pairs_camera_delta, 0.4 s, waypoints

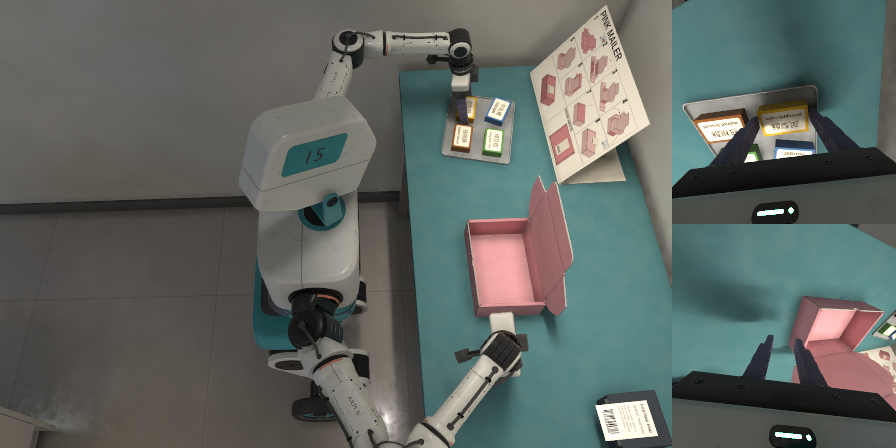R 405 257 1352, 35 4 94, -10 -99 8, 39. L 399 -360 1784, 26 49 83, 21 -87 45, 94. Base. Camera 2329, -5 -47 -88

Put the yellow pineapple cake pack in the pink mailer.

L: position x=+0 y=+0 z=+0 grip=-7 | base forward=+0 left=+0 turn_left=+0.0
